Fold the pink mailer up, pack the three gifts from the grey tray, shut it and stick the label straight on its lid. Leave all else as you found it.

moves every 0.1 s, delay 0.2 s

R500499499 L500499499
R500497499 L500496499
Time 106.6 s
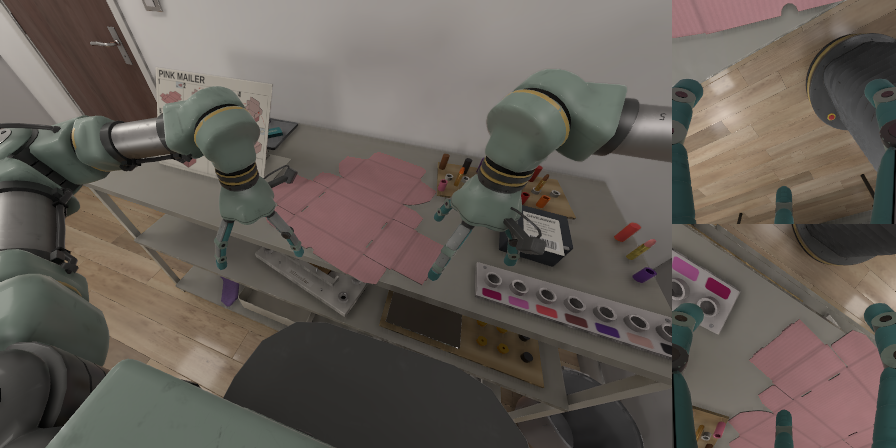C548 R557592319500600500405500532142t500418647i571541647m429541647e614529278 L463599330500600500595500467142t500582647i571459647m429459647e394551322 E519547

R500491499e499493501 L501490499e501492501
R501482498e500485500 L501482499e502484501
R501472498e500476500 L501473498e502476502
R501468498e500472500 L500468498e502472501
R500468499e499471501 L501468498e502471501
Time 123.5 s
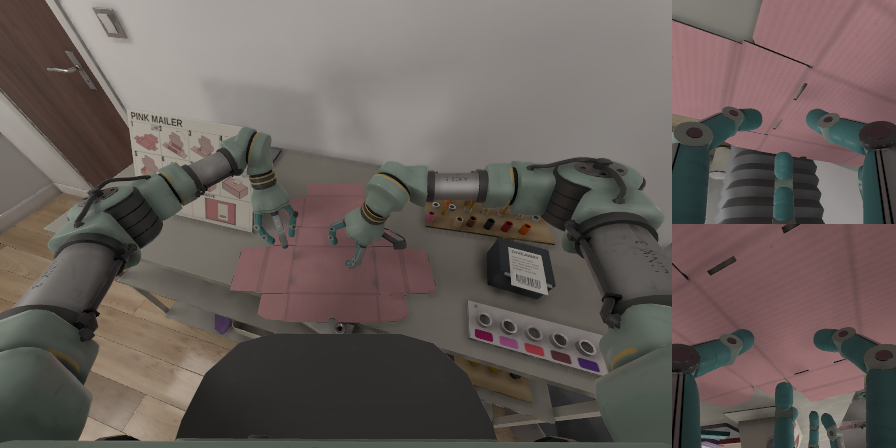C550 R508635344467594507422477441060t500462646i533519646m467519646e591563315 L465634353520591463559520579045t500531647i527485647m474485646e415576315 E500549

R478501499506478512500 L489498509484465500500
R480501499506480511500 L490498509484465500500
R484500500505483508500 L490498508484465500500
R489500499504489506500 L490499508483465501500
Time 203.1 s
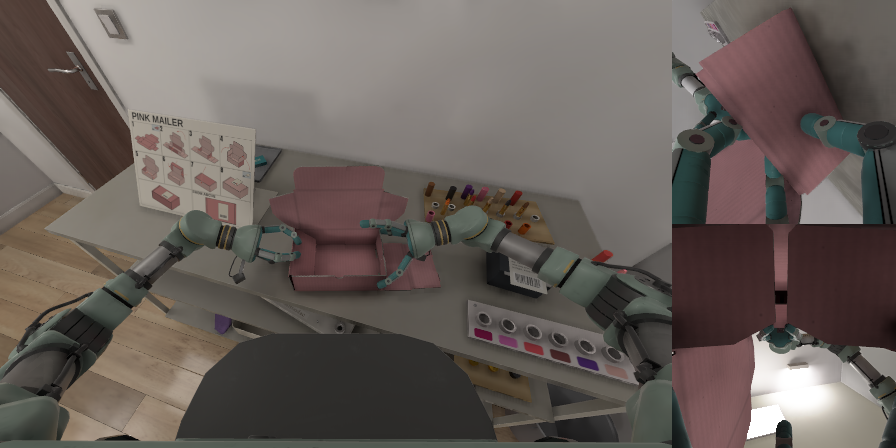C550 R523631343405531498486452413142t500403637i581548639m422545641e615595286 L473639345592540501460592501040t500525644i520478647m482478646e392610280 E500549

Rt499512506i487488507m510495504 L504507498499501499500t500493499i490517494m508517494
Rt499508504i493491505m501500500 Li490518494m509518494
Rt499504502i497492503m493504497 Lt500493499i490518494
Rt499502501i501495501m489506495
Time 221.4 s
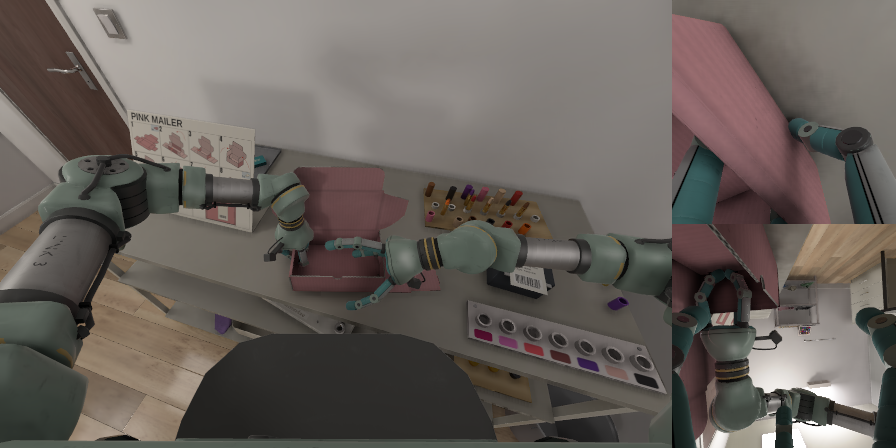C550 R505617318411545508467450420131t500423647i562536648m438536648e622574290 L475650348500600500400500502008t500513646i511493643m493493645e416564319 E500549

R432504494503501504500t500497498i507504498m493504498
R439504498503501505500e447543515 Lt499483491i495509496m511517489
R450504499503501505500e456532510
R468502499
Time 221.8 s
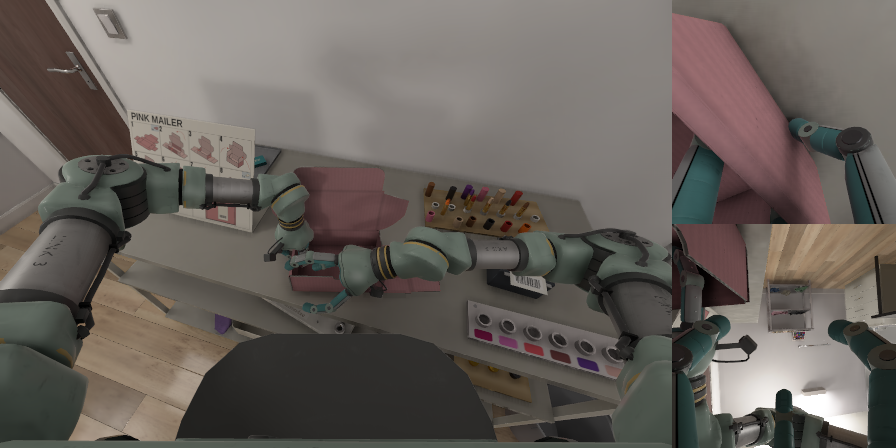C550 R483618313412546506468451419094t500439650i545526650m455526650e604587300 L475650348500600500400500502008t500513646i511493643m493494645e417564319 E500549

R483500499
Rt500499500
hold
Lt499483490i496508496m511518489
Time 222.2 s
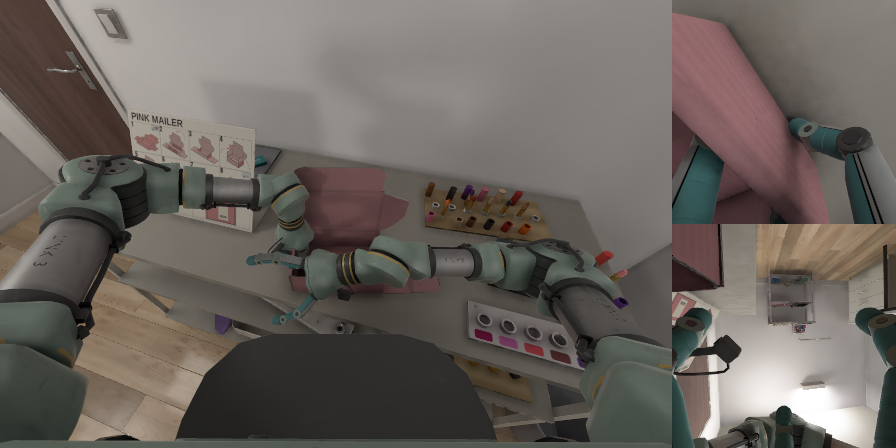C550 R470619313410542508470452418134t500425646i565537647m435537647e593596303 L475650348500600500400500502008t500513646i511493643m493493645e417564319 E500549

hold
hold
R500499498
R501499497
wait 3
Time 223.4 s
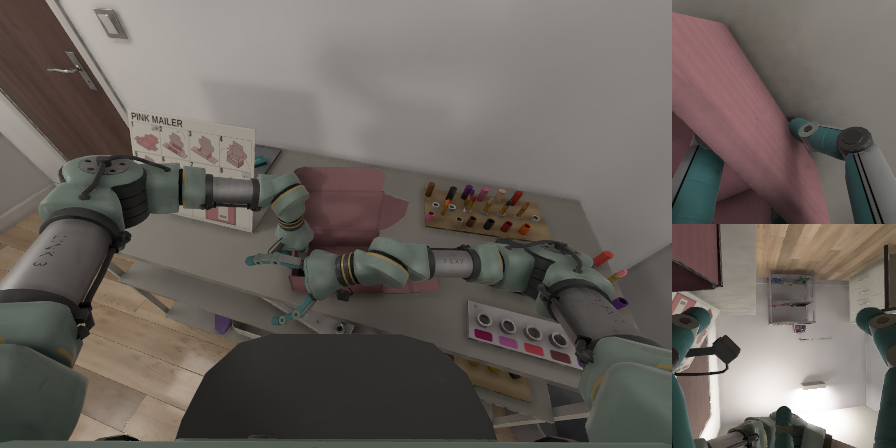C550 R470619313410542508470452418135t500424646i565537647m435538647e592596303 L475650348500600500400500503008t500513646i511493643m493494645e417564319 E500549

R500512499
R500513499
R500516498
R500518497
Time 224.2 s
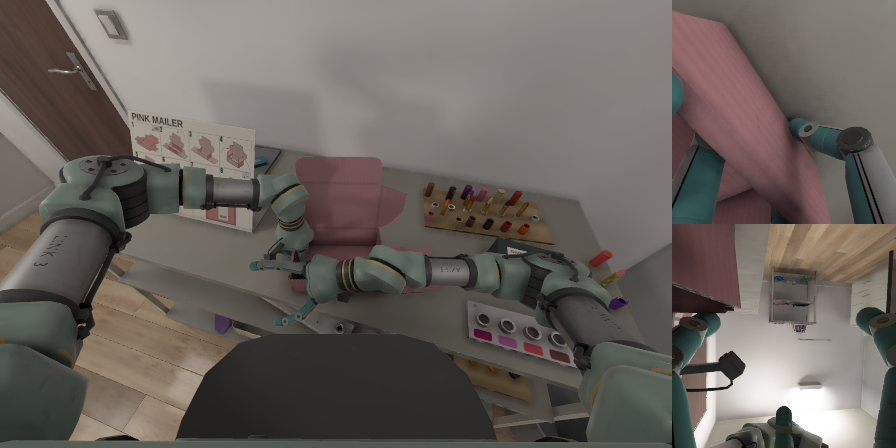C550 R470625315409541511470457415129t500432648i565537647m435538647e592600301 L475650348500600500400500502008t500513646i511493643m492494645e417564319 E500549

Rt500486497e500499502
Rt500484496 Lt499482490i498509496
Rt500483496 Lt499482490
Rt500482495 Lt499482490
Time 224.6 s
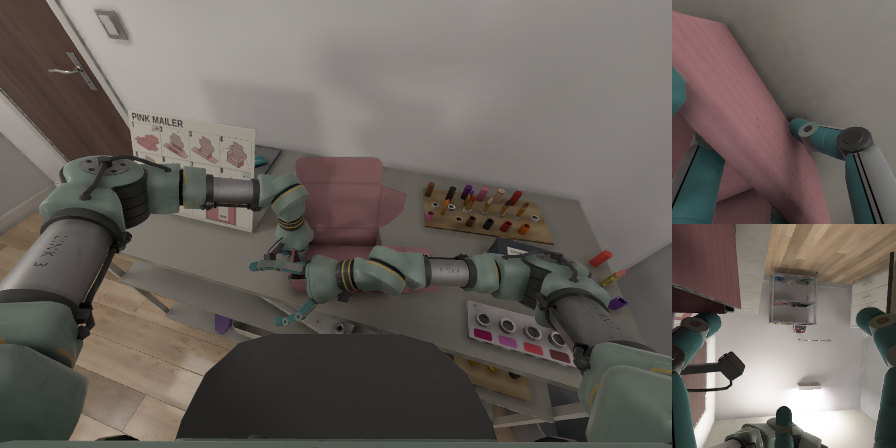C550 R470625315409541511470457415129t500432648i565537647m435538647e592600301 L475650349500600500400500502008t500513646i511493643m492494645e417564320 E500549

R501511497t500481494 Lt499482490
R501505498t500481494 Lt499482490
R502498498t500480493 Lt499482490
R503497498t500480493 Lt499482490i498510497
R504499499t500481493 Lt499482490
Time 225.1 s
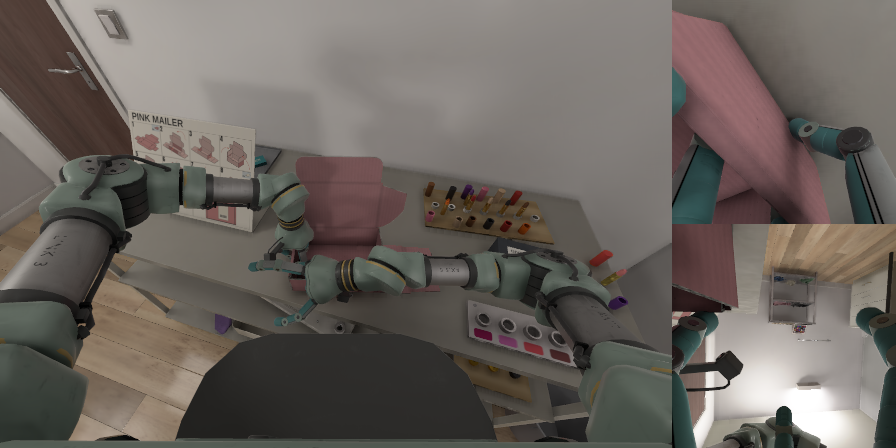C550 R470624314409541511471457415131t500429648i565537647m435538647e592599301 L475650349500600501400500503008t500513646i512493643m492494645e417564320 E500549

R504507500 Lt499482490m511517489
R504514500e502502497 Lt499482489
R504520500t500489496e502504496 Lt498482489
R504524499t500490497e502505495 Lt498482489
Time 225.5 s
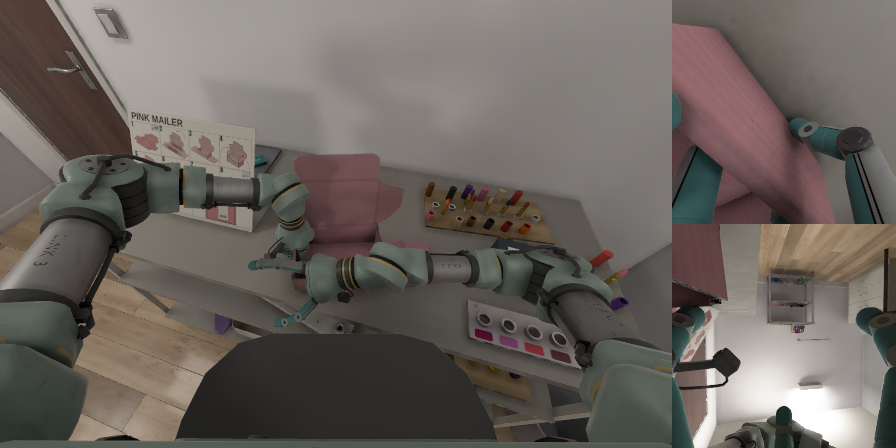C550 R470623313410542509471454416137t500420645i565537647m435538647e593598301 L475650348500600500400500502008t500513646i511493643m492494645e417564319 E500549

R504523499t500490497e501505496 Lt498482490i499511496
Re500504497 Lt498482490
R502520497 Lt498482490
Lt498482490
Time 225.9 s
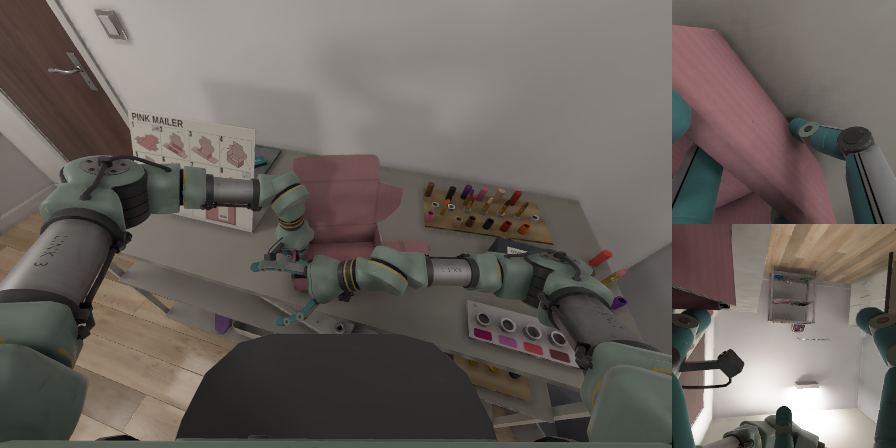C550 R470625315409540511471459414134t500425647i565537647m435538647e593599301 L475650349500600501400500502008t500513646i511493643m492494645e417564320 E500549

Lt498482490i500512496
R501518496t500484495 L499499498t499486493i497505498m509512493
Rt500483494 L499497497t500495498i500503499m503504498
L499495496t500501500i501500500m499500500
L499495496t500502500i503500500m498499500
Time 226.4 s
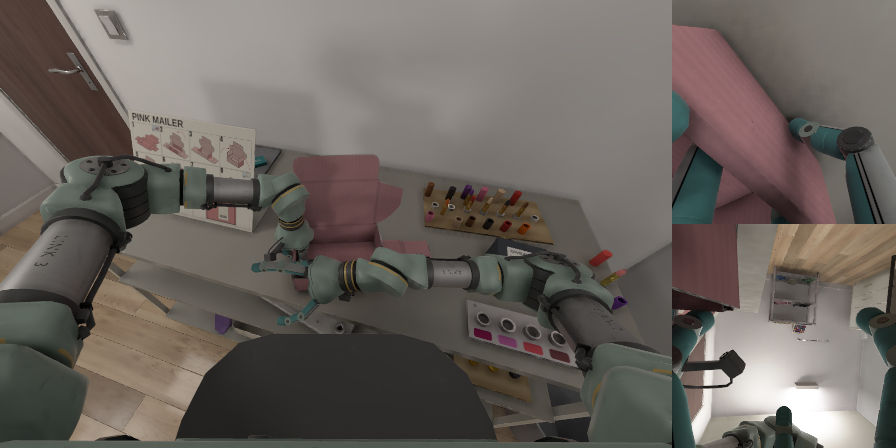C550 R471625315409540512471460413133t500427647i565537647m435538647e593600300 L475650349500600501400500502008t500513646i511493643m492494645e417564320 E500549

Rt500482494 L499494497t500503499i504499500m498499499
Lt500504499i505499500m498499499
R501517496t500482493 L499495500t500513500i515493502m486493500
R501510497t500482493e500495504 L499496500t500513501i519491503m482491500
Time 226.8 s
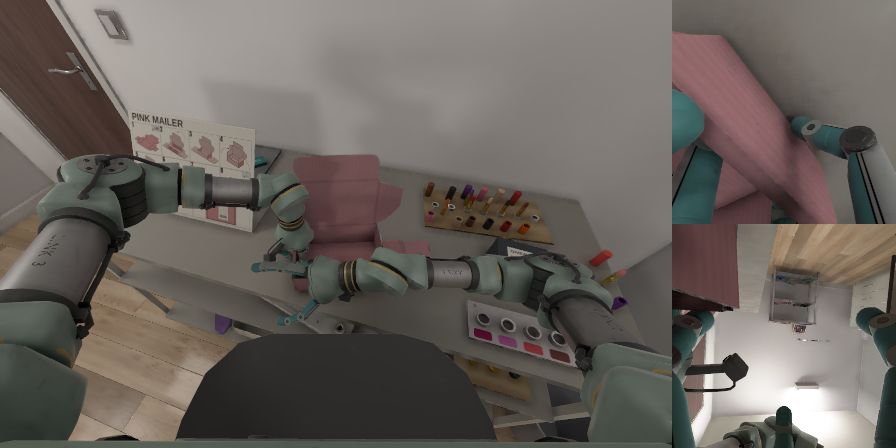C550 R471625315409540512471460413133t500427647i565537647m435538647e593600300 L475649348500600500400500502014t500516646i512491643m489492646e416563320 E500549

R501502497t500482493e501492505 L500495501i520491503m486493501
R502495497e501490506 L500494500i507497502m494497501
R503490498e502489506 L500493500t500502500i498502500
R503484498t500489496e502489506 L501494499i494503500m501501500
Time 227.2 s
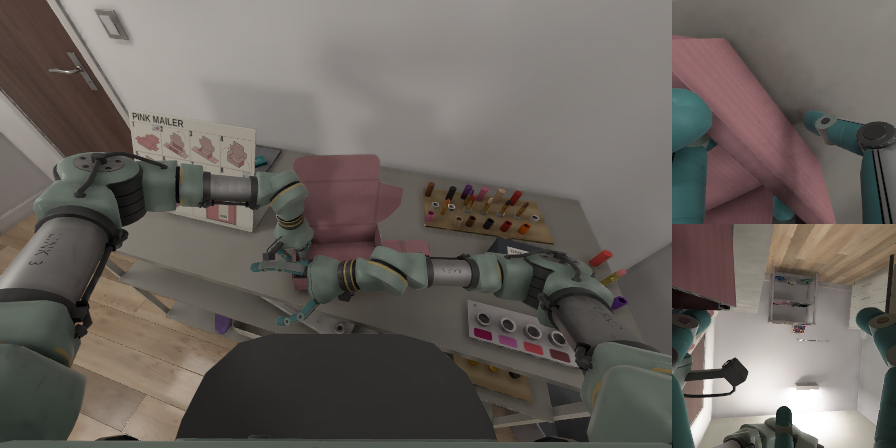C550 R470625315409541511471459414135t500424646i565537647m435538647e593599301 L475648348500600500400500502046t500529646i530483646m474485646e416563320 E500549

R504479498t500495498e505487506 Li494505499m501501500
R520480496496501499500t500500501e519478502 Li495506499
R538487494496500497500t500510504e535470495 L499498498i496504499
R554493494496500495500t500513505e547461489 Lt500497499i496504499m504502499
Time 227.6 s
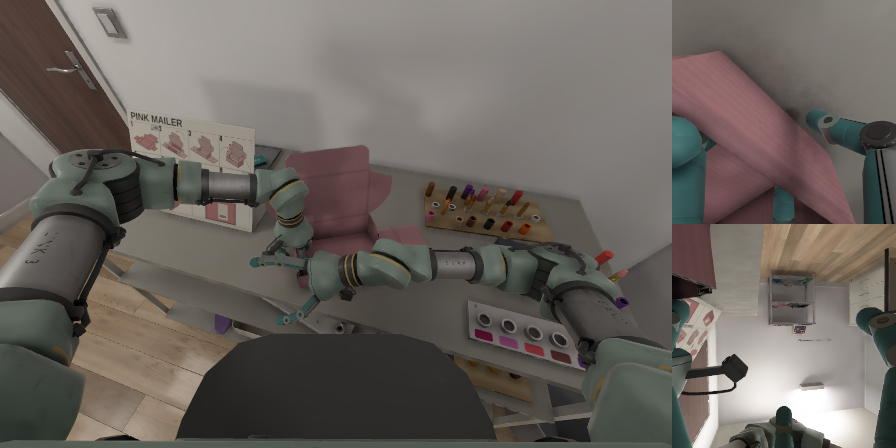C550 R471620314410542509470453417142t500409641i565537647m435538647e594596302 L475646347500600500400500502047t500531646i528483647m473484647e416561319 E500549

R557495494496499495500t500512504 Lt500493498i493505497m508505497
R550496495497499495500 Lt500490497i490507496m511507496
R538496495 Lt500493498i494505497m507504497
R521497496499499498500 Lt500495499i497503499m502501500
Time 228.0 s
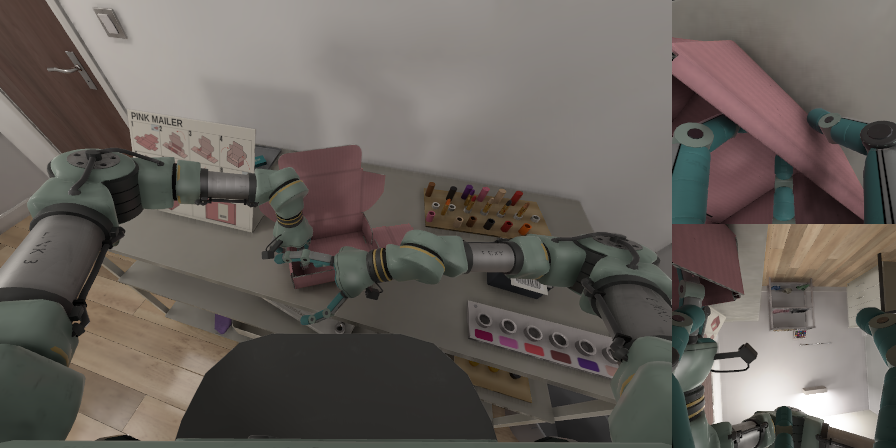C550 R487617312412547507467451419136t500422646i565537647m435538647e608585299 L475646347500600500400500502042t500531646i524485646m477486646e416561319 E500549

Lt500497500i500502500m498499501
Lt500498500i501501501m497498502
Lt500499500i502501501m497498502
Li502501501m497498502
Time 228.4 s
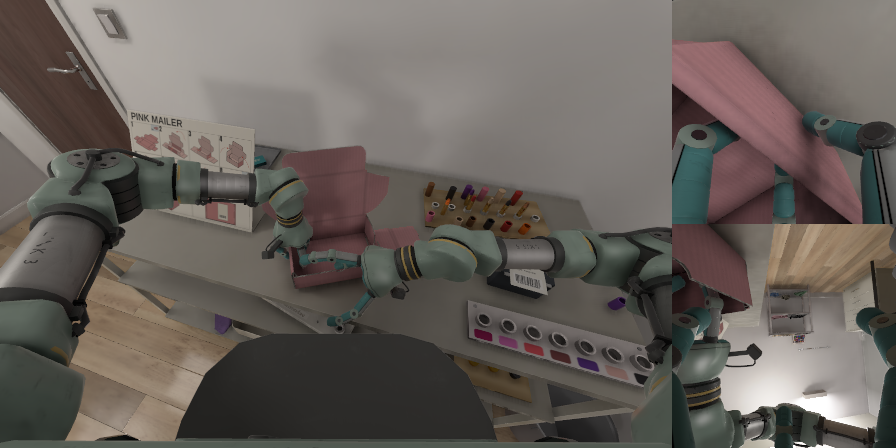C550 R497616311413549505467450420135t500424647i565537647m435538647e616578295 L475646347500600500400500502032t500527646i520486645m482490644e415561319 E500549

Lt500500501i502501501
Lm498499500
L500498499i502501500m498499500
Lt500500499i502501500
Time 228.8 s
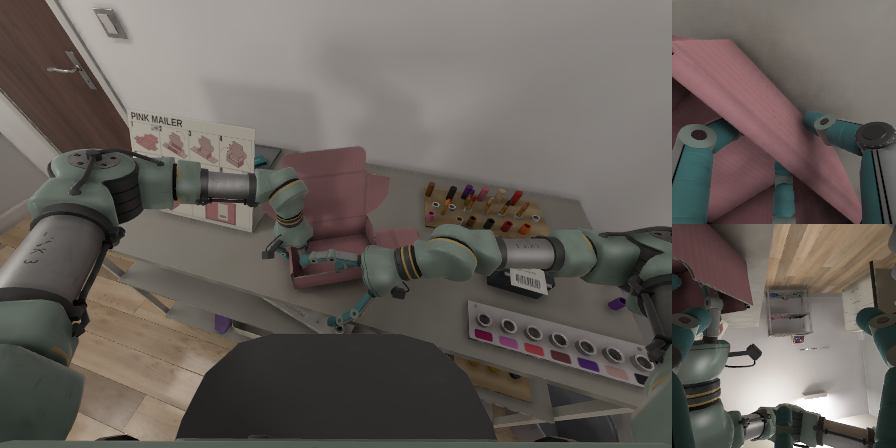C550 R497616311413550505467450420135t500424647i565537647m435538647e616578295 L475646347500600500400500502036t500528646i521486646m479488646e415561319 E500549

hold
R499499498
hold
Li502500501
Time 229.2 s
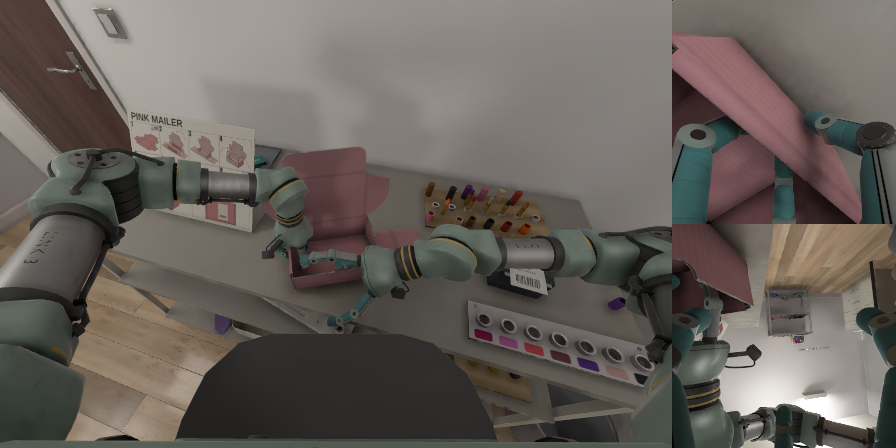C550 R497616311413550505467450420135t500424647i565537647m435538647e616578295 L475646347500600500400500502038t500529647i522485646m477487646e415561319 E500549

hold
L499500499t500495499i497503499m504503499
L498501499t500489496i489508495m512507495
L496503500t500483494i482512491m519511491
L495504501t500484493i483512490m517509491
L495504501t500486494i486511492m512507494
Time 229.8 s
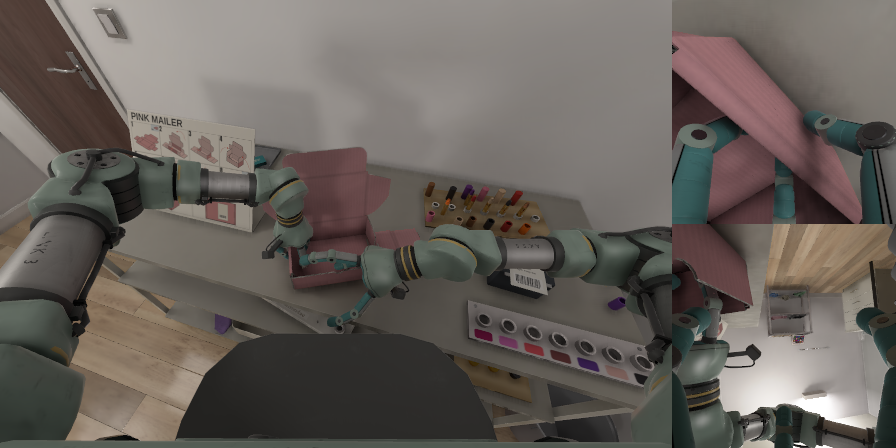C550 R497616311413550505467450420135t500424647i565537647m435538647e616578295 L475646347500600500400500502033t500526646i520486645m481489645e415561319 E500549

L495504501t500488496i491508496m508506496
L496505500i495506498
L497506500i495505498m507506496
L498507500t500491497i493506497m507507496
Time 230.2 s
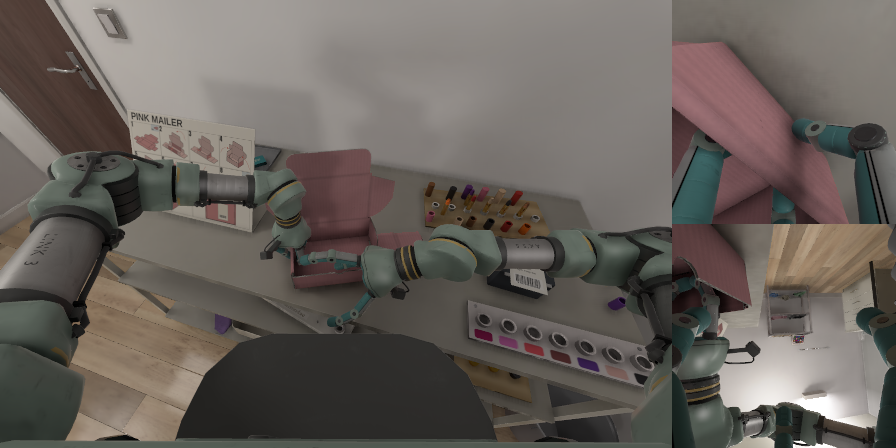C550 R497616311413550505467450420135t500424647i565537647m435538647e616578295 L473648348500600500400500502006t500515642i508493640m493495639e415562318 E500549

Lm507508496
Lt500491497m507508496
hold
hold
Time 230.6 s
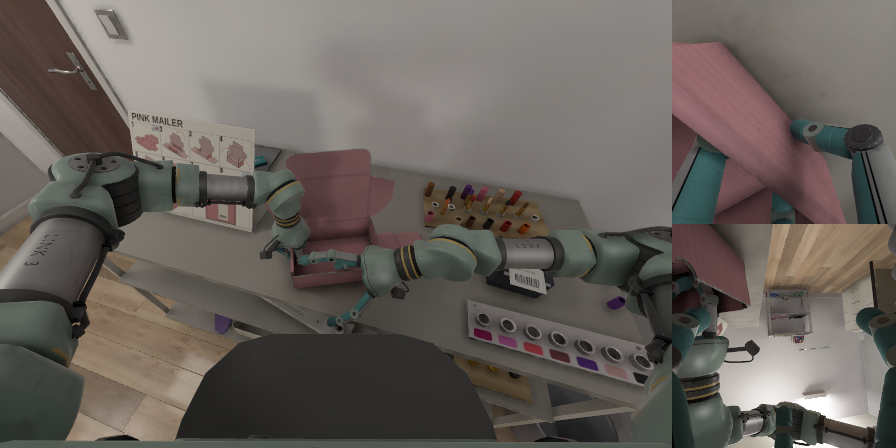C550 R496616312413550505467450420135t500424647i565537647m435538647e616578296 L473648349500600501400500502005t500514643i507493641m494495640e415563319 E500549

hold
R480502502501497502500e483503514 Lt500492497m505505497
R461504505502493504500e467506526 Lt500494498i496506497m504504498
R445506508503490506500e452506536 Lt500495498i497505498m503503499
R444506509503490506500 Li498504499m502503500
R456510507503492505500 Lt500496499m501503500
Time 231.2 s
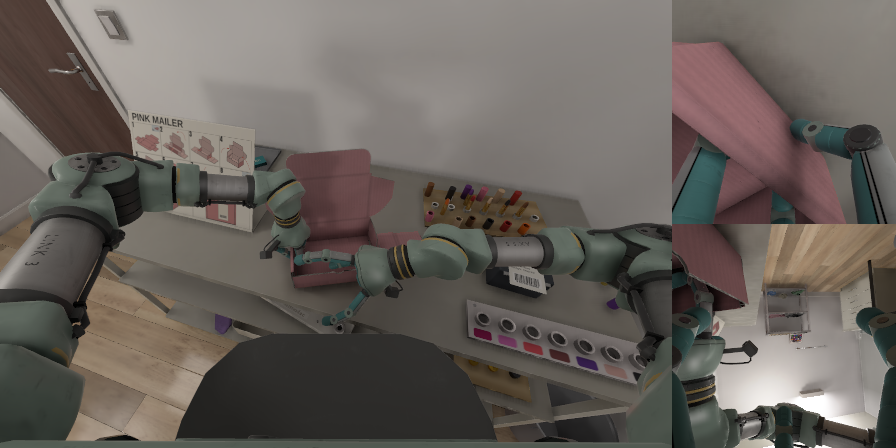C550 R494617312413549504468450419135t500424647i565537647m435538647e611579300 L473648349500600501400500502005t500514643i507493641m494495640e414563319 E500549

R470512505502495503500 Li499504499
R486511502 Lt500497500m501503500
R494505500 L499506499m500502500
Li499504500
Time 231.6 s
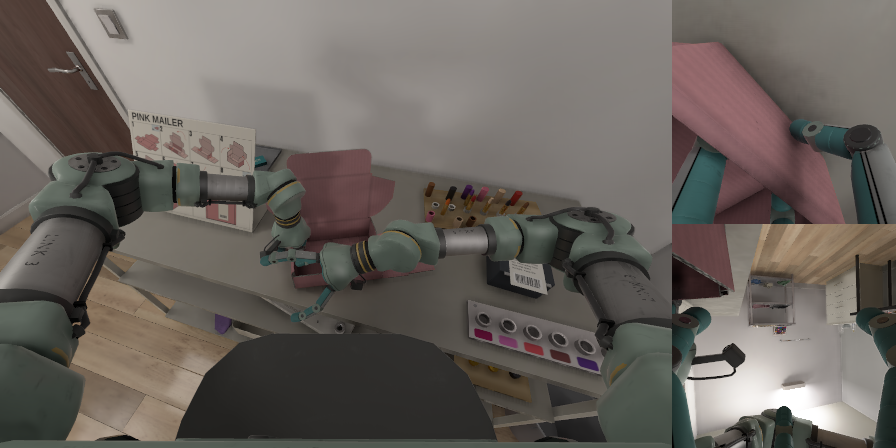C550 R476620315410542495482451414135t500424647i565537647m435538647e597581309 L473648349500600501400500502006t500514643i507492641m494494641e415562319 E500549

Li500503500
hold
R499500499
R499502499
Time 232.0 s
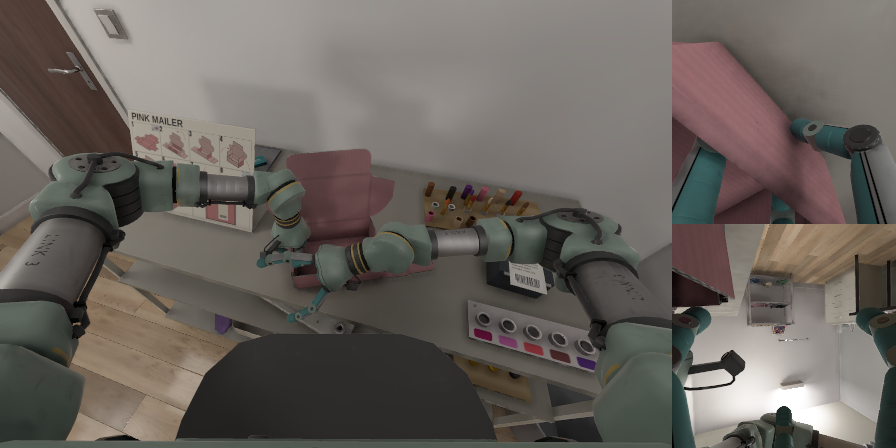C550 R474622315409542495483452414135t500424647i565537647m435538647e595582309 L473648349500600501400500502006t500515644i507492642m494494641e415563319 E500549

R499505499
R500508498
R500510498
R500512498
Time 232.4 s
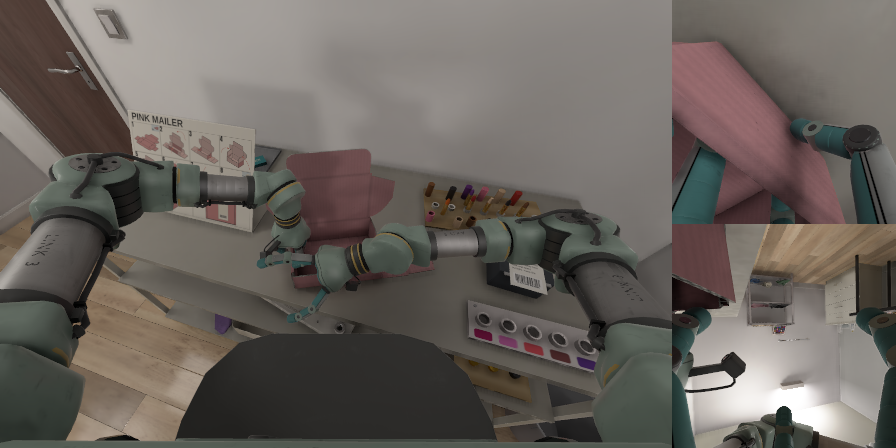C550 R474623315409542495483452414134t500425647i565537647m435538647e595582309 L473648349500600501400500502007t500515644i507492642m494494641e415563319 E500549

R500514497t500497499
R499513496t500495499
Rt500492498
Rt500490498
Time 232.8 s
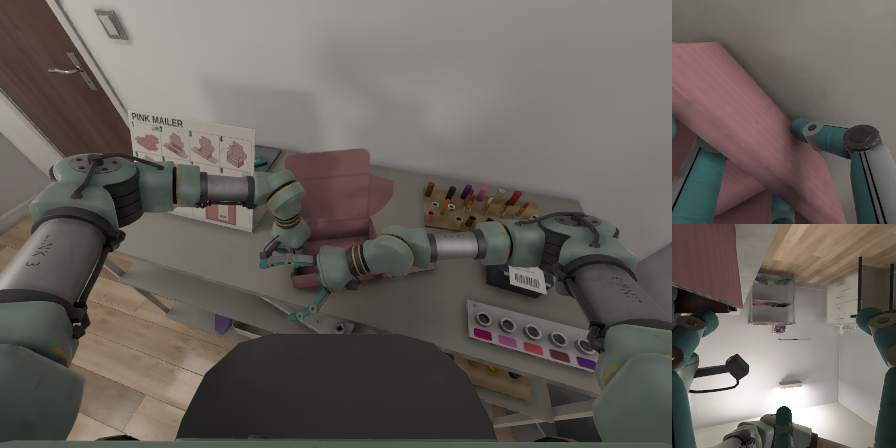C550 R474624317409541497483455412130t500431648i565537647m435538647e595583309 L473648349500600501400500502007t500515644i507492642m494494641e415563319 E500549

Rt500488497
Rt500486497
Rt500484497
R498512494t500483496
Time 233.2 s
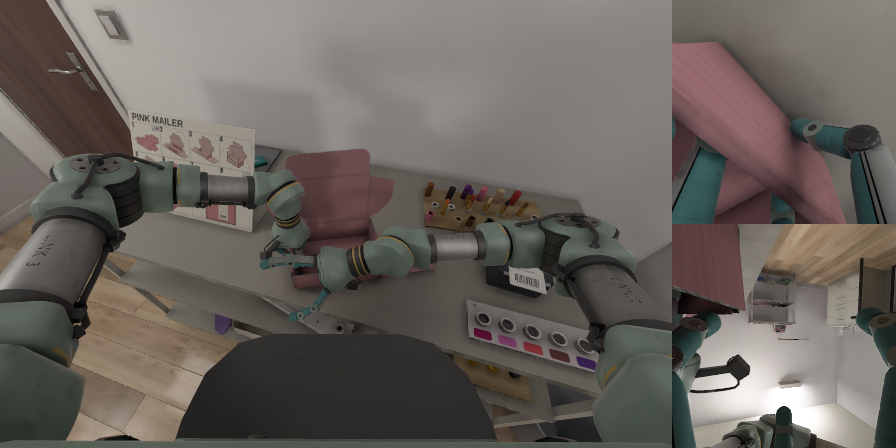C549 R475625317409541497483456412129t500432648i565537647m435538647e595584309 L473648349500600501400500502007t500515644i507492642m494494641e415563319 E500549

R497516494t500482496
R497520494t500481495
R497521494t500480494
R497521494t500477493e493506501
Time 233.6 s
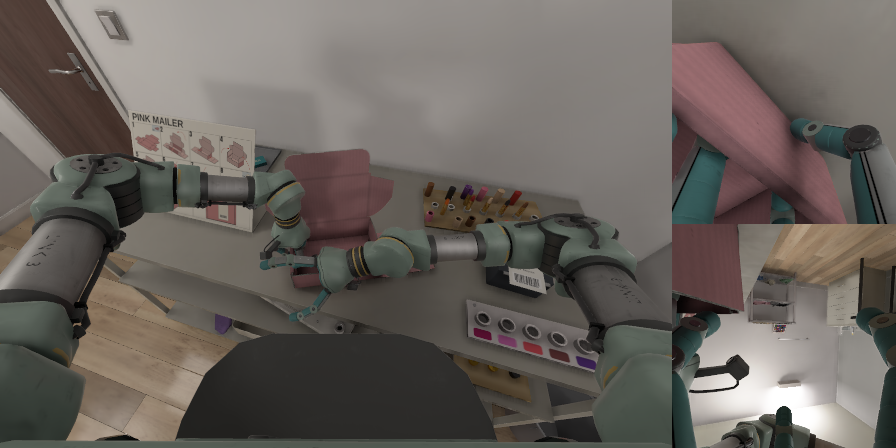C549 R474625317409541497483457411129t500432648i565537647m435538647e595584309 L473649349500600501400500502007t500515644i507492642m494494641e415563320 E500549

Rt500475492 Lt500494498i498505499m502504499
Rt500472492
Rt500470491
Rt500468490
